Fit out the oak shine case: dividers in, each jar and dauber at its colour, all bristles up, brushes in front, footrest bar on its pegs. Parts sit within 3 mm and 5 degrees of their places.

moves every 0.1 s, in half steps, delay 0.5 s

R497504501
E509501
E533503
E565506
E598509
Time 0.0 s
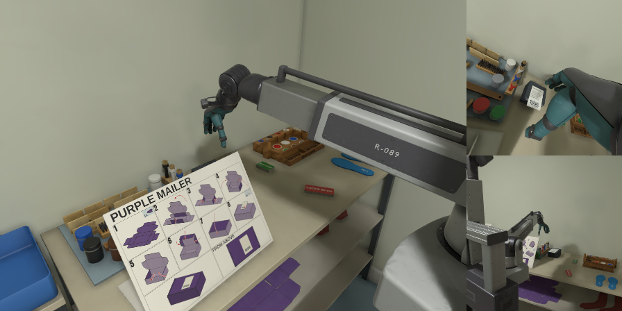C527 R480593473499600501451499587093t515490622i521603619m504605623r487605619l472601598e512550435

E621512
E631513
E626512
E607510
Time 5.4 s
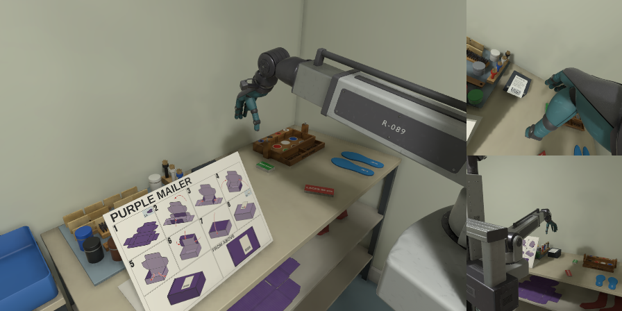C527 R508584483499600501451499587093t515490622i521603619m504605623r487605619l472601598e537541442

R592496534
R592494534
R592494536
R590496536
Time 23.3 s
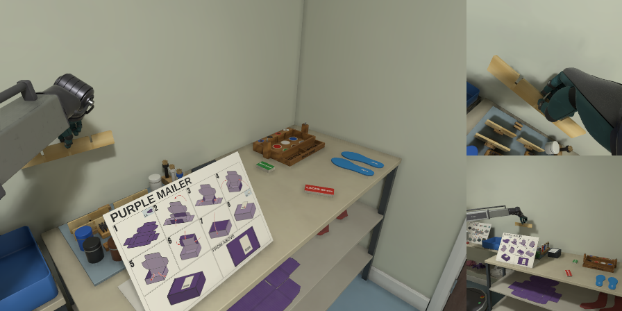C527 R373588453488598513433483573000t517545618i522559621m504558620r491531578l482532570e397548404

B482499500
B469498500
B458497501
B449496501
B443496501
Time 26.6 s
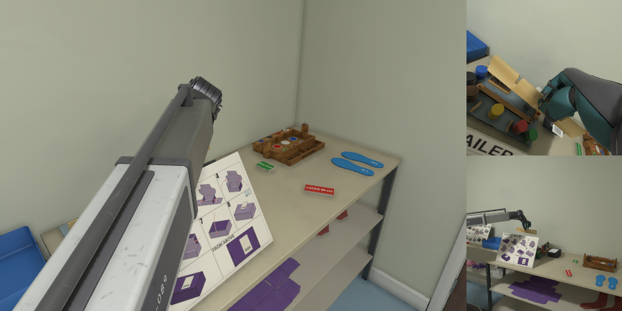C527 R453588440488598513433483572000t517545618i522559621m504558620r491531578l482532570e475548390

B500434499
B500433500
B501432500
B501431500
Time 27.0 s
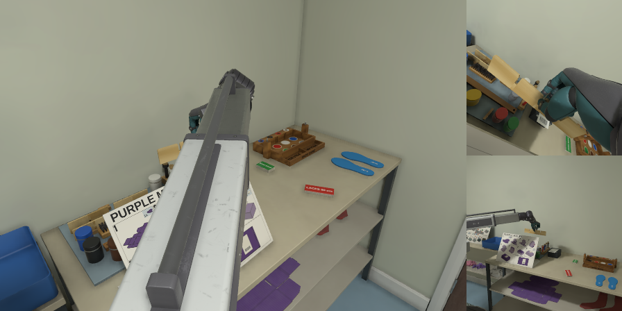C527 R472588458488598513433483572000t517545618i522559621m504558620r491531578l482532570e494548407

B500431500
B500432500
B501432500
B501432500
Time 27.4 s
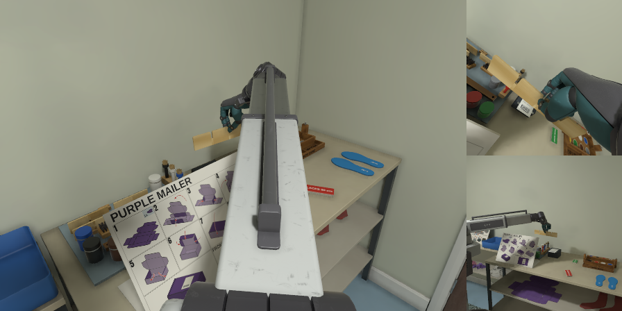C527 R494588478488598513433483572000t517545618i522559621m504558620r491531578l482532570e516548427

B500433500
B501434500
B501436500
B500438499
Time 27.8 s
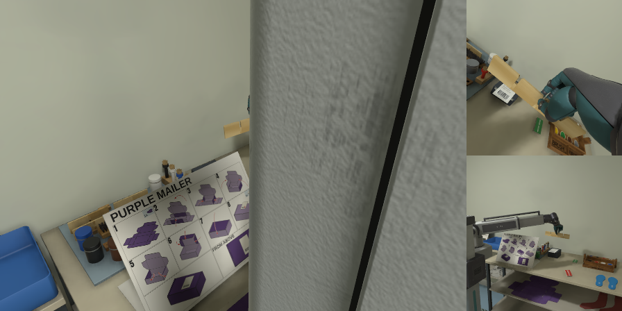C527 R517588499488598513433483572000t517545618i522559621m504558620r491531578l482532570e539548448

B500440499
B500442500
B500444500
B500447500
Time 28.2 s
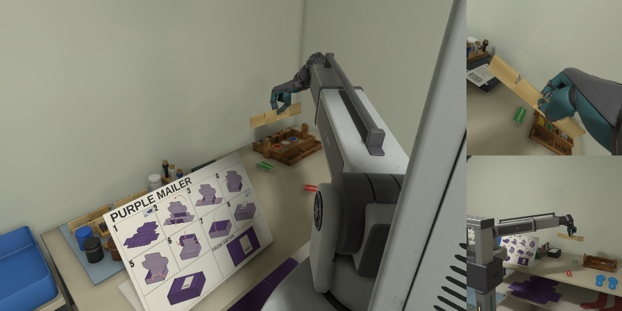C527 R539589521488599512433483572000t517545618i522559621m504558620r491531578l482532570e559546467

B500450500
B500453499
B501456500
B501460500
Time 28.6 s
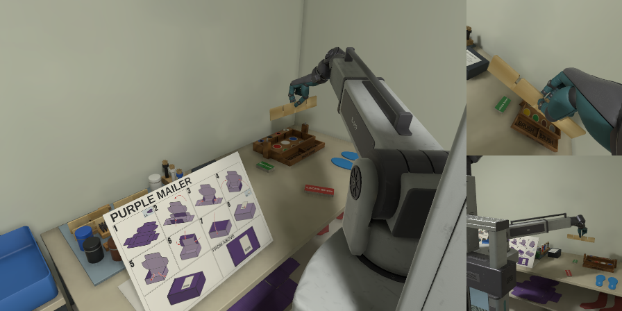C527 R558588538488599513433483572000t517545618i522559621m504558620r491531578l482532570e579546483

B501463500
B500467500
B500471500
B500475500
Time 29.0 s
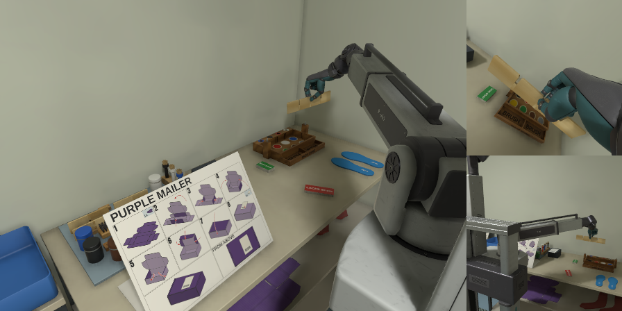C527 R576587552488598513433482572000t517545618i522559621m504558620r491531578l482532570e594546500

B500480500
B500484500
B500488500
B500493500
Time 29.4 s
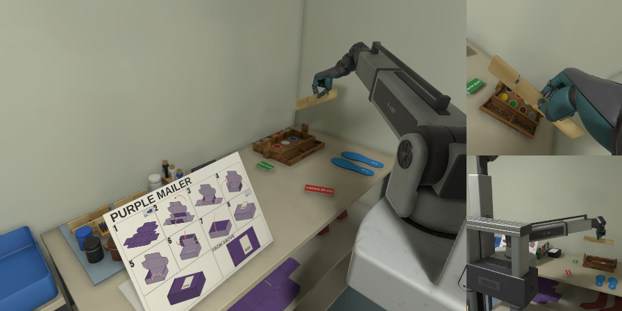C527 R587588563488598513433483572000t517545618i522559621m504558620r491531578l482532570e606547513

B500497500
hold
hold
hold
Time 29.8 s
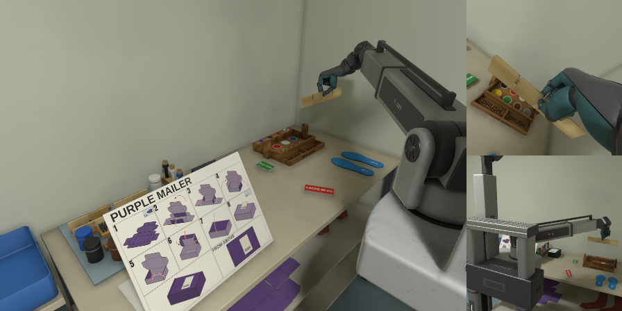C527 R593588569488598513433483572000t517545618i522559621m504558620r491531578l482532570e614547520

R497502501 B500499500
B500492500
B500480500
B500471500
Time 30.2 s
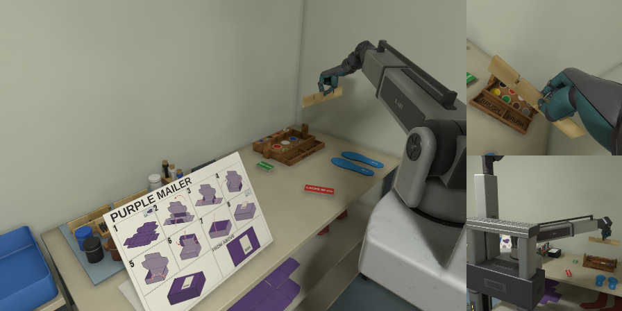C527 R594588570488598513433483572000t517545618i522559621m504558620r491531578l482532570e614547520

B500472500
B500482500
hold
hold
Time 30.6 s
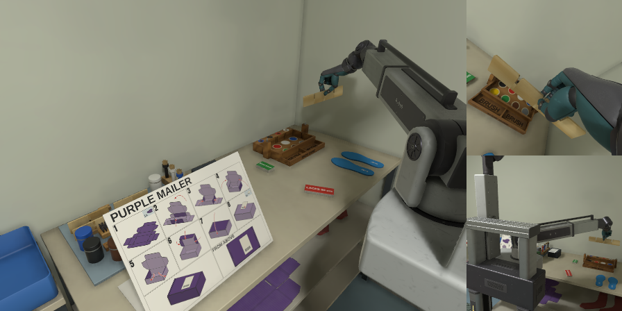C527 R595587571488598513433483572000t517545618i522559621m504558620r491531578l482532570e615547521

hold
hold
hold
hold
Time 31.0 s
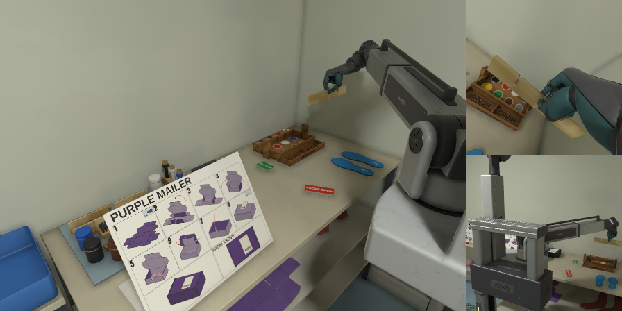C527 R602588578489599513433483572000t517545618i522559621m504558620r491531578l482532570e625547529

hold
R496490500
R493480501
R480478507
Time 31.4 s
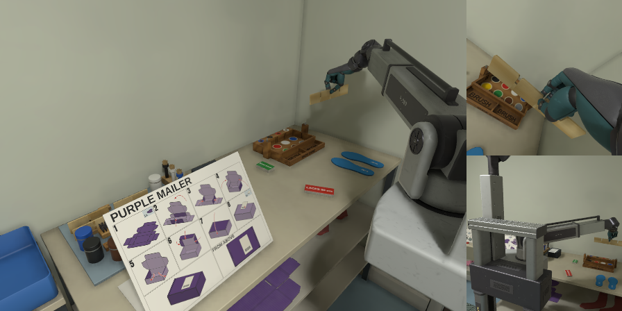C527 R603588578488598513433483573000t517545618i522559621m504558620r491531578l482532570e627547529

R466486514497498497500
R452518522496496494500
R444552527496496494500
R437568526495496496500
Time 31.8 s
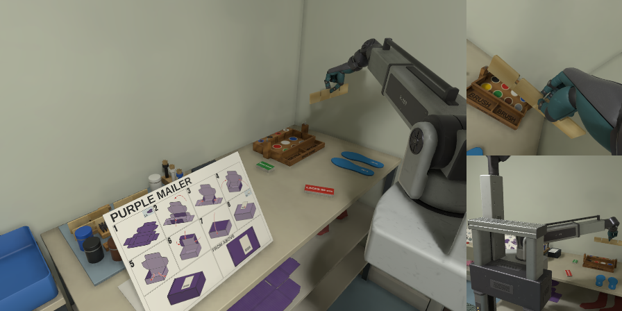C527 R603586578488598513433483573000t517545618i522559621m504558620r491531578l482532570e627546529

R437572526497496497500
R437572526498498495500
R437572528496498494500
R437572528496496494500
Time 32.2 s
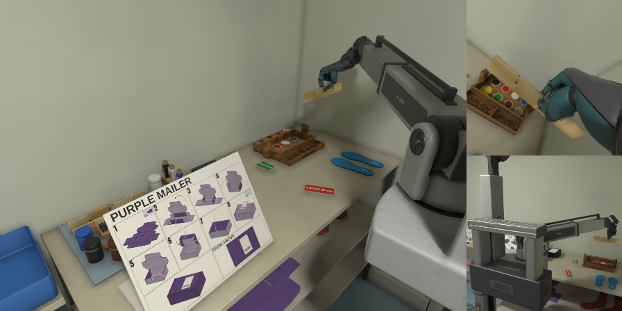C527 R594590582491599510431487571000t517545618i522559621m504558620r491531578l482532570e618547536

R437572526496496494500
R437572526498496495500
R439574527498496495500
R448576522497498497500
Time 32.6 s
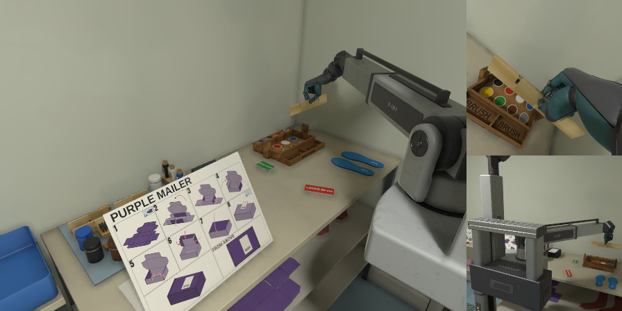C527 R582604587494600507429491570000t517545618i522559621m504558620r491531578l482532570e609556541

R459576516497498497500
R475570509
R485560505
R493544501
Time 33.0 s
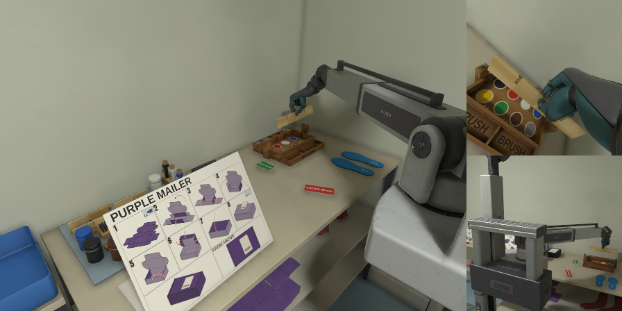C527 R567622594499600503427497568000t517545618i522559621m504558620r491531578l482532570e593572552

R496528500
R498514499
hold
hold
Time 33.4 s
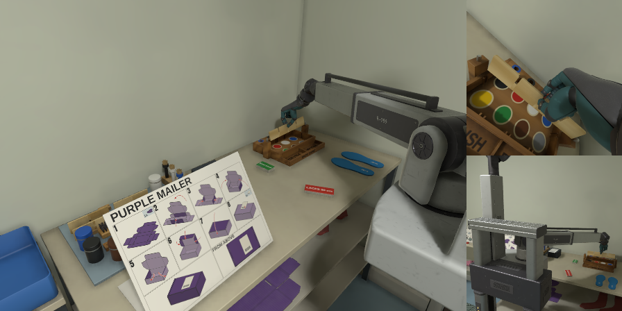C527 R562636597500600502426499567000t517545618i522559621m504558620r491531578l482532570e588583555

hold
hold
hold
R497498501
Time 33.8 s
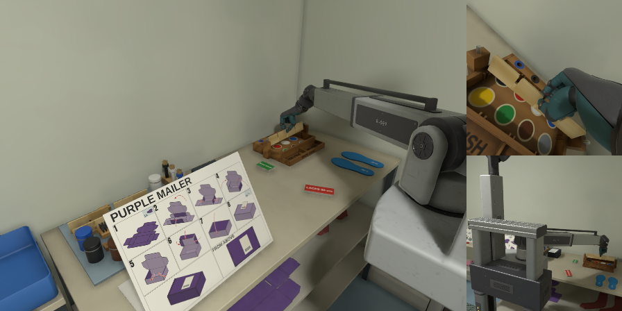C527 R561642597500600502426499567000t517545618i522559621m504558620r491531578l482532570e587589556

hold
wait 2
R497506497498498499500
R496514494
R497516497
